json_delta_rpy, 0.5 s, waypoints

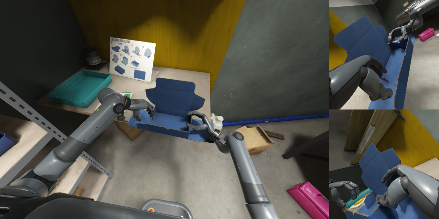R 538 -64 932, 7 99 -12, 91 -1 42, 38, tips 20 22 123, 26 76 124, 6 77 125, -15 79 121. L 515 174 950, 7 -9 -99, -64 76 -11, 47, tips 17 -15 123, 26 -78 125, 6 -78 125, -15 -79 121. Base. Head 8 48. Camera 126 12 1457, 66 9 -74, 14 -99 0

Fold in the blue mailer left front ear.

{"right": {"position": {"x": 0.5, "y": -0.5, "z": -7.2}, "rotation": {"roll": 0.1, "pitch": 1.1, "yaw": 0.1}, "grip": 0.44, "thumb": {"thumb_x": -2.4, "thumb_y": -5.0, "thumb_z": 0.8}, "index": {"index_x": -0.2, "index_y": -0.2, "index_z": 0.0}, "middle": {"middle_x": 0.0, "middle_y": -0.5, "middle_z": -0.5}, "ring": {"ring_x": -0.3, "ring_y": -1.5, "ring_z": 0.0}}, "left": {"position": {"x": -19.7, "y": 6.3, "z": -5.1}, "rotation": {"roll": 2.1, "pitch": 1.5, "yaw": 4.1}, "thumb": {"thumb_x": 0.1, "thumb_y": -0.7, "thumb_z": 0.5}, "index": {"index_x": 0.2, "index_y": 0.1, "index_z": -0.2}, "middle": {"middle_x": 0.0, "middle_y": 0.1, "middle_z": -0.5}, "ring": {"ring_x": -0.2, "ring_y": 0.1, "ring_z": 0.1}}}
